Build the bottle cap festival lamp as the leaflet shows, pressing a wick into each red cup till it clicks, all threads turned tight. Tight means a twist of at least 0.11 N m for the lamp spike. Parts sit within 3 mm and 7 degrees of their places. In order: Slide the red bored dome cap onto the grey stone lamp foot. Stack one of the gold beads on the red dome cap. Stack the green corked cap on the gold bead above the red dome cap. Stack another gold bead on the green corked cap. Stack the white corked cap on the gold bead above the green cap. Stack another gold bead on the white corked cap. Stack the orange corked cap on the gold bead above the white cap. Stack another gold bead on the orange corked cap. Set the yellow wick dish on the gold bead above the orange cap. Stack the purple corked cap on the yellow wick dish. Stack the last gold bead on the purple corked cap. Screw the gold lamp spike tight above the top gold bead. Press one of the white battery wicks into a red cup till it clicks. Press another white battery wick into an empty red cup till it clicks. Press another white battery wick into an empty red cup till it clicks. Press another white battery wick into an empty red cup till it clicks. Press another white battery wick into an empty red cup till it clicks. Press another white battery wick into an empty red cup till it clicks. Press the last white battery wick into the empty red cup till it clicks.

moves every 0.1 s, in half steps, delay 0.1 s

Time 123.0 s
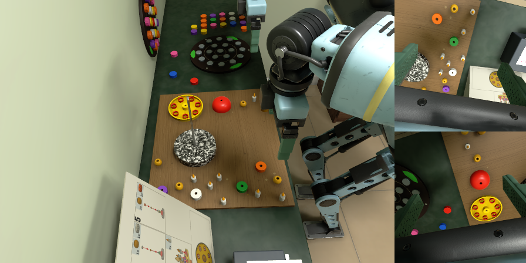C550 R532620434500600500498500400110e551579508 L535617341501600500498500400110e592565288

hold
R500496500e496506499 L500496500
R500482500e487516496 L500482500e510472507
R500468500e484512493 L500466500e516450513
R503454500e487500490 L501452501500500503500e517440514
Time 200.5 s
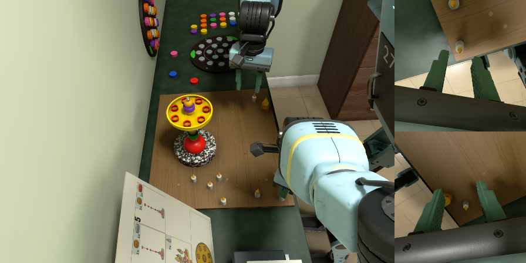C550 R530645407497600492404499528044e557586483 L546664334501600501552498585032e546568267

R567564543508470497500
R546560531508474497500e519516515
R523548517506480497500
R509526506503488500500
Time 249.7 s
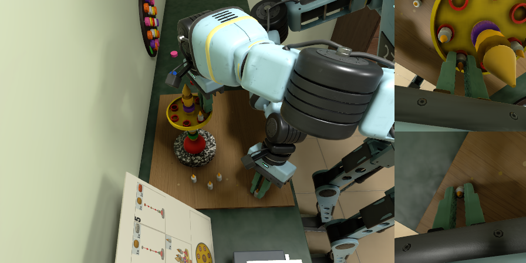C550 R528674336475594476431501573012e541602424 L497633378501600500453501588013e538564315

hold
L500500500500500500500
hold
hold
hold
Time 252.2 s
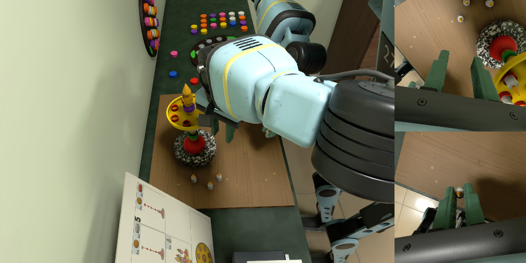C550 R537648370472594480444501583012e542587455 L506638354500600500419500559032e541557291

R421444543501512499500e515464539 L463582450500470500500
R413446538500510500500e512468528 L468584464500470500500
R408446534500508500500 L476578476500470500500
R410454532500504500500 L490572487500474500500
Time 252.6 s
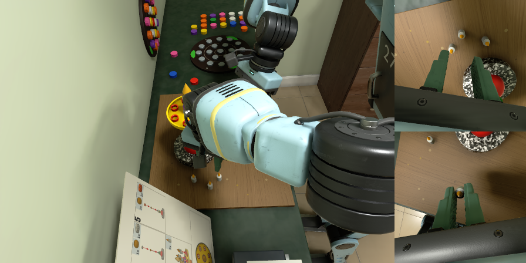C550 R519636378471594483451501587012e545578464 L498655345500600501408500539032e539566287

R407452529 L496546496500482503500
R410462527 L500522500499490501500
R415472521 L501508499
R434490511 L500500500500500500500
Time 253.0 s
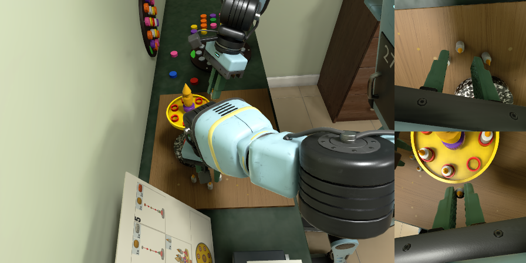C550 R498626385471594483452501588012e546575465 L497663344500600500404500528032e538573288

R455502503
R477506500
hold
hold
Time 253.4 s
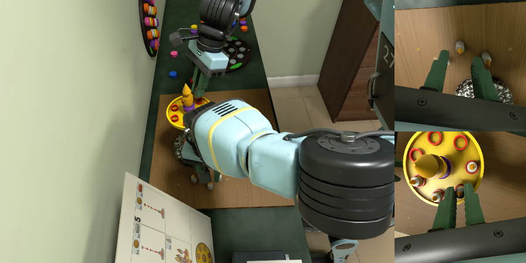C550 R491627385470594483452500588012e545576462 L498664344500600500404500528032e538573288

hold
hold
R503506500 L499520499
R503512500 L499542499e497522509
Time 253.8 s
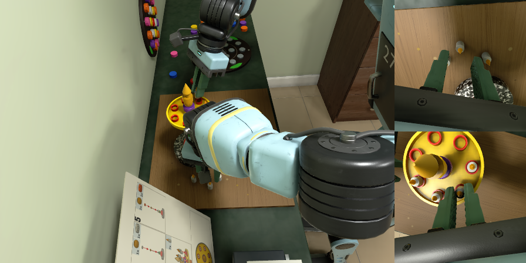C550 R491627385470594483452500588012e545576462 L497664344500600500404500528032e538573288

R501514499 L500552500501500499500e496528513
R500512500 L501544501
R500516500 L500530500
R500518500 L500518500
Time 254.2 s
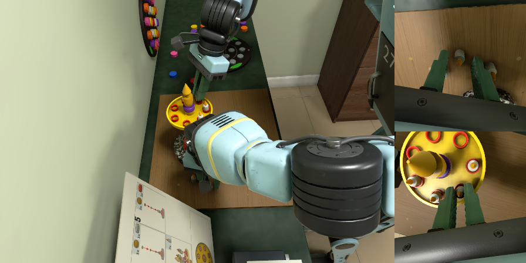C550 R492629385470594483452501588012e545577463 L498674344501600501404501528032e537578290

R500518500 L500508500
R500518500 L500504500
R501520501
R501516501 L497502500500500500468
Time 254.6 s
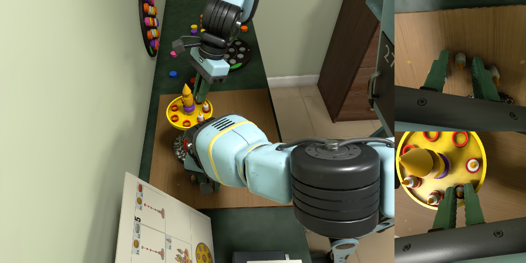C550 R492631385469594483452500588012e545578463 L498675344500600501404500528032e537580291

R500508500e500494497
R500500500
R500498500
hold
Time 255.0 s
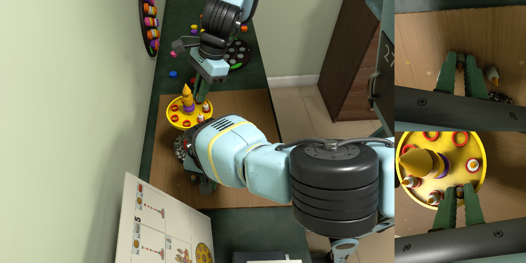C550 R492631385470594483452501588012e545577463 L497675344501600501404500528013e537580291

hold
hold
hold
R500496500500500500510
hold
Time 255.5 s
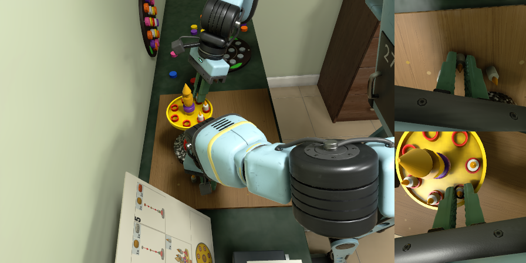C550 R492631385470594483452501588012e545577462 L497675344500600501404500528013e537580291

hold
hold
R501500501 L500500500
R514486505 L493490501500496500500
R531472508500504500510 L483480500500488500500
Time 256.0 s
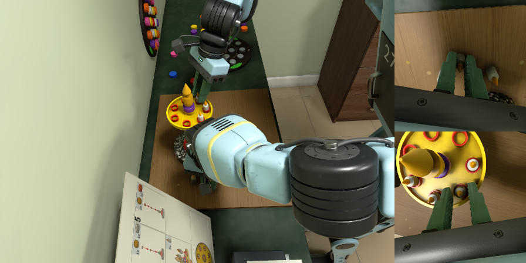C550 R492631385470594483452501588022e545577463 L497675344501600501404500528013e537580291

R551466497500506500500 L472466500500466500500
R563476481500508500500 L465458499500448500500
R564496451500510500500 L458448498500438500500e497478514
R559518429500510500500 L453446493501436499500e497476517
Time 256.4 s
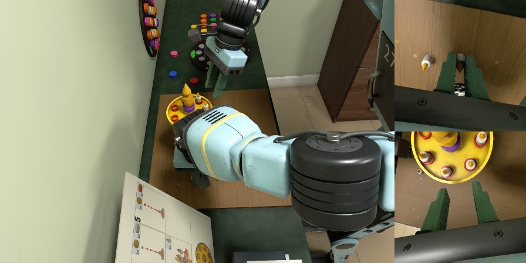C550 R505625382469594485457501590032e546573463 L489666344500600501400500494013e537577293

R537530410501510499500 L450442491501436499500e499478518
R513530404500510500500 L450440494500436500500e500480523
R493538404500510500500 L453440499500436500500
R482550415500510500500 L458440503500436500500
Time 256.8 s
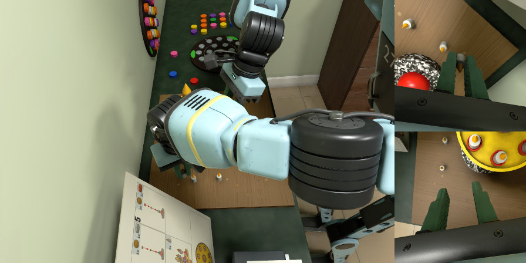C550 R510631364468594487463500593032e541574450 L480655342501600501412501453013e537573296

R478568434500510500500 L462434513499436501500
R478586454499510501500 L472434526500436500500
R483596472499510501500e501548456 L483440537500436500500e503478548
R487596485499510501500 L493442547500436500500e506474551
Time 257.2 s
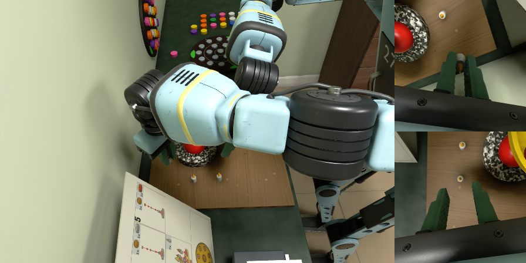C550 R506646351467594490471500596032e538583433 L473641346500600501443501418013e537571304

R491580494500508500500 L503446554500436500500
R496560499500506500500 L512454559500436500500
R496530501 L515460562501434501500
L516468563500434500500
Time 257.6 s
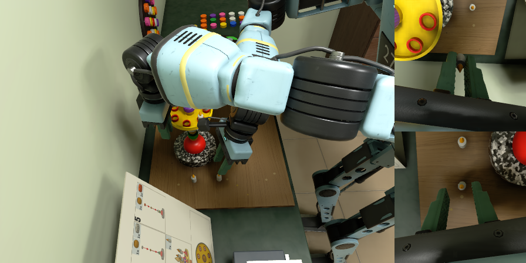C550 R504662350467594492476500597032e539592427 L474630358500600501487501401013e538566314

L513478558500436500500
R500500500 L511492552500438500500
L506506537500446500500
L502514521500458500500
